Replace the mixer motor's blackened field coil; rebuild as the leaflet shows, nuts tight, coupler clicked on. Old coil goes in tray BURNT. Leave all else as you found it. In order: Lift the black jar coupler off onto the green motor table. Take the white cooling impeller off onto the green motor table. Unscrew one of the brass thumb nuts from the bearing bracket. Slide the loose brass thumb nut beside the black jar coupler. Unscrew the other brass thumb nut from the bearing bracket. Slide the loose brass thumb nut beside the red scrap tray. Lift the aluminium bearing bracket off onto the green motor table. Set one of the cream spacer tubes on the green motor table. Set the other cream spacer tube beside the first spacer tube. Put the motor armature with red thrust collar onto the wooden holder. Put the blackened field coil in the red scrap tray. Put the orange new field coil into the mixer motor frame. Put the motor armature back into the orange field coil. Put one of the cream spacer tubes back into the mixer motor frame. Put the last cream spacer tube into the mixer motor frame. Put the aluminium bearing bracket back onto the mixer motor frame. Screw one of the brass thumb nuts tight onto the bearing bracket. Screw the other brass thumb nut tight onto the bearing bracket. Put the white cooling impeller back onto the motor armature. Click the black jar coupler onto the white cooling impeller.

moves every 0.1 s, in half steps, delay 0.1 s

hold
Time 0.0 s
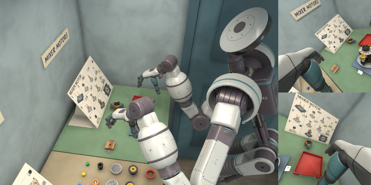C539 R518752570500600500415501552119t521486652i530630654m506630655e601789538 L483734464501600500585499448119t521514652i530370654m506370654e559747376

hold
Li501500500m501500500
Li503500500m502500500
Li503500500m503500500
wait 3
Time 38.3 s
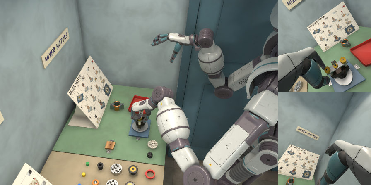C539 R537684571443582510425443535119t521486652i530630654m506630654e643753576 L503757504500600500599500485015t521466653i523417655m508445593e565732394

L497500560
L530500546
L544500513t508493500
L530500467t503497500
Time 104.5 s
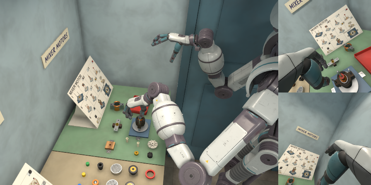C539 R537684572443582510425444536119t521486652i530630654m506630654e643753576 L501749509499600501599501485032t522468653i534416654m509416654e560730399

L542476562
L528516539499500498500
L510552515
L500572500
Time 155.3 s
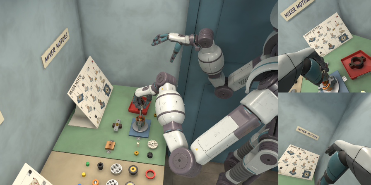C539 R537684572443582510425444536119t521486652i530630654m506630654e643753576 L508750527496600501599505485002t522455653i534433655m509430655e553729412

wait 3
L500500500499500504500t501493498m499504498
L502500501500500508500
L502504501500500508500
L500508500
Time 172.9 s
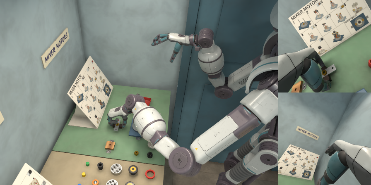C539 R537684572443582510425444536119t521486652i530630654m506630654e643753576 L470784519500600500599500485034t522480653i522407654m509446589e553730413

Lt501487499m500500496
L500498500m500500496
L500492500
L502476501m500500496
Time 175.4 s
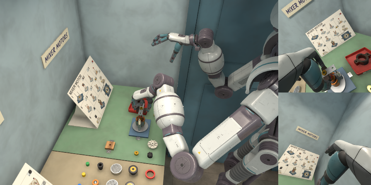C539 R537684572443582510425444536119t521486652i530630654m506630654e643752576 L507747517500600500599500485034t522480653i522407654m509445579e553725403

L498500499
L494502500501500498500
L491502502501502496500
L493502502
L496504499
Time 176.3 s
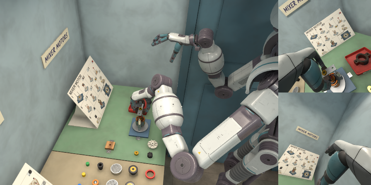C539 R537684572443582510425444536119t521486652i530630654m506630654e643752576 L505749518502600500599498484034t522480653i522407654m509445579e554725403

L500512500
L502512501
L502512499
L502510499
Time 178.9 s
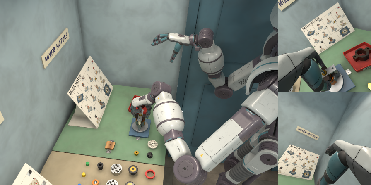C539 R537684572443582510425444536119t521486652i530630654m506630654e643753576 L506760517502600501599498484037t521482653i521405654m509445579e557728402

L500482500t500502500i500499500
L500466500t500506500i500494500m500500502e484486504
L500450500t500504500i500494500m500500507
L500444500m500500507
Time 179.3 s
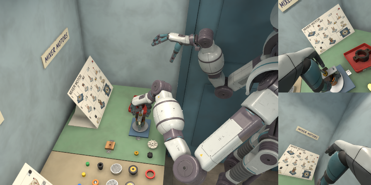C539 R537684572443582510426444536119t521486652i530630654m506630654e643753576 L506755517502600501599498484042t521485653i521401655m509445580e555726402

L500444500m500500508
L502456501m500500507
L500476500t500499500m500500506
Lt500499500
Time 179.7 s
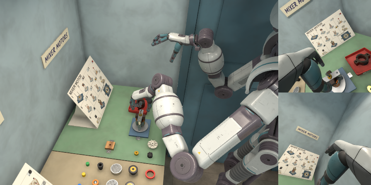C539 R537684572443582510425444536119t521486652i530630654m506630654e643753576 L506745517502600501599498484044t521487653i521399654m509446590e552724404

hold
hold
L513500512t500499500i500502500
L529504529t500495500i500505500
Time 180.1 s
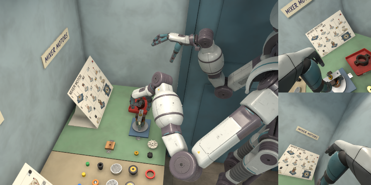C539 R537684572443582510425444536119t521486652i530630654m506630654e643753576 L506745517502600500599498484044t521486653i521399654m509445592e552724404

L547520551t500492500i500509500
L558538565t500489500i501510500e508534559
L565554571499498502500t500489500i501511500e516540561
L563564569t500490500i501505500e521542558
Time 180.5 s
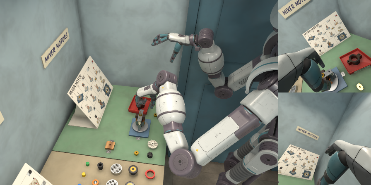C539 R537684572443582510425444536119t521486652i530630654m506630654e643753576 L516750528502600500599498484030t521477654i522408655m509445592e554731415

L561576564t500497500i500504500
L555584556t500497500i500503500
L543590546499500502500t500498499
L534590535t500499500i500501500e531532522
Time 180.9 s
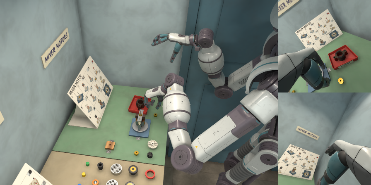C539 R537684572443582510425444536119t521486652i530630654m506630654e643753576 L528765541501600500599499485020t521470654i522414655m509445592e561740424

L521578521t500498500i500502500e525522507
L508556509t501494499i501506499m500500498e517512499
L501530502t500499500i500500501m500500501
Lt500502500i500498500m500500501
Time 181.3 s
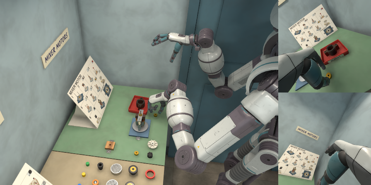C539 R537684572443581510426443535119t521486652i530630654m506630654e643752576 L531780544500600500599500485014t522466653i523418654m509445592e564743425

L500500500
hold
Lt500498500i500502500
L502502501t500497500m500500499
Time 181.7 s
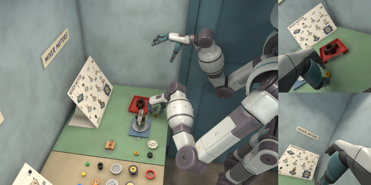C539 R537684572443582510425444536119t521486652i530630654m506630654e643752576 L531780544500600500599500485018t522469653i523415654m509445593e564744425

L506506502t500499500i499500500m500501500
L506510502t500499500i500501500m500501500
L503510503m500500501
L502510501
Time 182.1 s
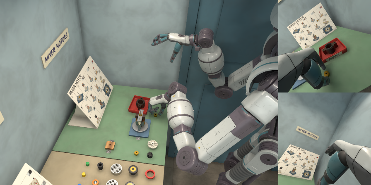C539 R537684572443582510425444536119t521486652i530630654m506630654e643752576 L532782545500600500599500485015t522467653i523417655m509446593e565744425

L502512501
L500512500
L500512500
L500510500
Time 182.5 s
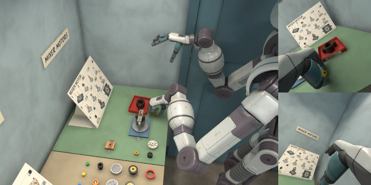C539 R537684572443582510425444536119t521486652i530630654m506630654e643752576 L532784545500600500599500485015t522467653i523417655m509446593e566745425

L500510500
L500500500
Li500499500
hold
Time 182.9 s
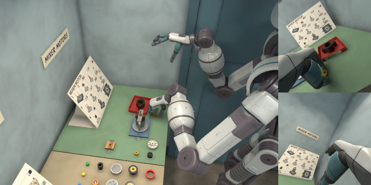C539 R537684572443582510425444536119t521486652i530630654m506630654e643753576 L532784545500600500599500485015t522467653i523417655m509446593e566745425

L500500500
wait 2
L496502499t500498500i500501500
L492502498t500495500i500503500
L492502498
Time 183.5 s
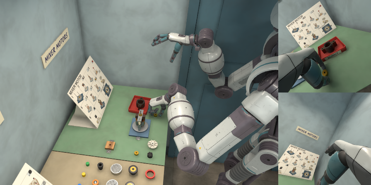C539 R537684572443581510426444536119t521486652i530630654m506630654e643752576 L532784545500600500599500485014t522466653i523418654m509446593e566745425

Lt499496500i500503500
Lt499496500i500503501
Lt499495500i500503501
Lt500499500i500500499
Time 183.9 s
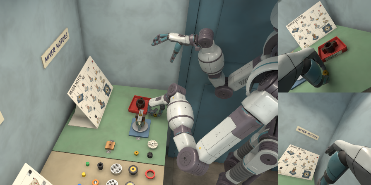C539 R537684572443582510425444536119t521486652i530630654m506630654e643752576 L531784544500600500599500485008t521462654i523421655m509446593e566745425

Lt501495498i501504498m500500498
Lt501491497i501508497m500501496
Lt502488496i502511497
Lm500500496
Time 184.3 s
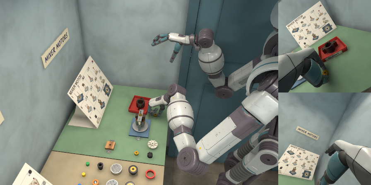C539 R537684572443582510425444536119t521486652i530630654m506630654e643752576 L531784544500600500599500485006t521460653i523421654m509446591e566745425

Lt501490498m500500496
Lm500500496
Lm500500496
hold
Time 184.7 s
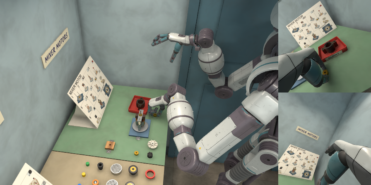C539 R537684571443582510425444536119t521486652i530630654m506630654e643752576 L531784544500600500599500485006t521460653i524421654m509446586e566745425

L500500500t502491497m500500496
L500494500
L500482500m500500496
L493456496
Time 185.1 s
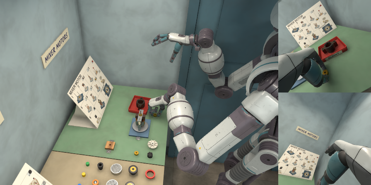C539 R537684572443582510425444536119t521486652i530630654m506630654e643752576 L531784544500600500599500485006t521460653i524422654m509446582e566745425

L486434490
L471418479m500498499e467470490
L457412469e461462482
L446414457e462458472
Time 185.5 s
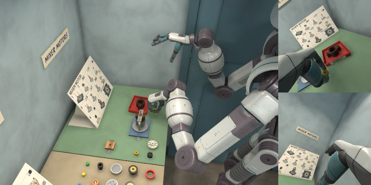C539 R537684572443581510426443536119t521486652i530630654m506630654e643752576 L527770542500600500599500485007t522460653i524422654m509445579e560739423

L441420453e466458467
L435430450e469458462
L435440450e474460461
L446460457e483468466
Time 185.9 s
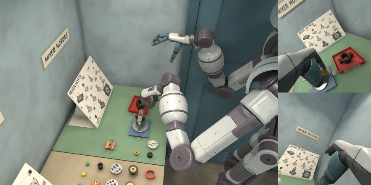C539 R537684572443581510426444535119t521486652i530630654m506630654e643752576 L515754532500600500599500485007t522460653i524422654m509444579e554731416

L457478469e489478472
L476498483
L492510493
L500510500
